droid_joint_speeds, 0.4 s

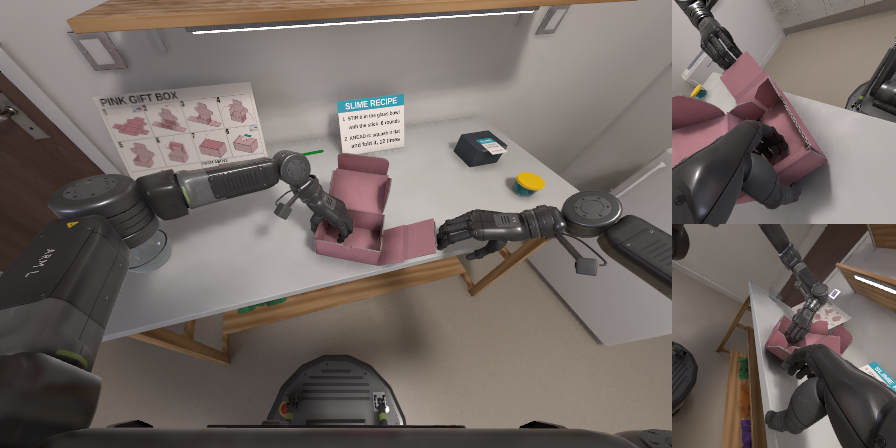R joints 24 76 -28 106 127 -60 -71, 385 -289 875, 6 30 -95, 22 93 31, 65, tips 15 8 125, 21 89 125, 4 87 125, -13 88 122, -28 91 109. L joints 84 25 -93 84 106 -61 -52, 468 20 821, 2 10 -99, 22 97 10, 52, tips 15 -13 124, 21 -80 126, 4 -80 126, -13 -81 121, -27 -83 109. Torso joints 250. Base. Head 0 48. Camera 106 -2 1332, 62 0 -79, 0 -100 0

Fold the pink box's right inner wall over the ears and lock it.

[0.35, -0.29, -0.14, 0.18, -0.40, 0.00, 0.56, 0.46, 0.001, 0.032, -0.001, 0.000, -0.009, 0.000, 0.000, -0.004, 0.000, 0.000, -0.004, 0.000, 0.000, -0.005, 0.000, 0.00, 0.00, 0.00, 0.00, 0.00, 0.00, 0.00, 0.41, 0.000, 0.000, 0.000, 0.000, 0.000, 0.000, 0.000, 0.000, 0.000, 0.000, 0.000, 0.000, 0.000, 0.000, 0.000, 0.000, 0.000, 0.000, 0.000, 0.00, 0.00]
